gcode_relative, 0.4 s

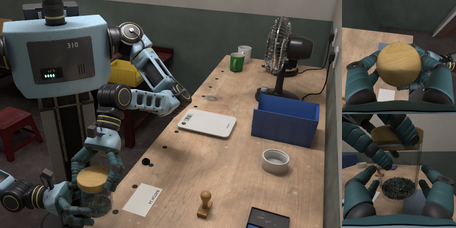R 550 -1 928, 54 83 11, 84 -55 -1, 91, tips 19 -54 131, 19 54 131, -19 54 131, -19 -54 131. L 550 1 986, 53 -42 -74, -62 -79 0, 65, tips 19 40 130, 19 -41 131, -19 -43 131, -19 42 131. Camera 1196 -66 1527, -81 33 -49, 38 93 1

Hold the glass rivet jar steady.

T1 G91 G1 X0.0 Y0.0 Z0.0 A0.0 B0.0 C0.0 S77.5
T1 M100 (thumb) 0.0 7.2 0.0
T1 M100 (index) 0.0 -6.0 0.0
T1 M100 (middle) 0.0 -6.0 0.0
T1 M100 (ring) 0.0 6.0 0.0
T2 G91 G1 X0.0 Y0.0 Z0.0 A0.0 B0.0 C0.0 S49.9
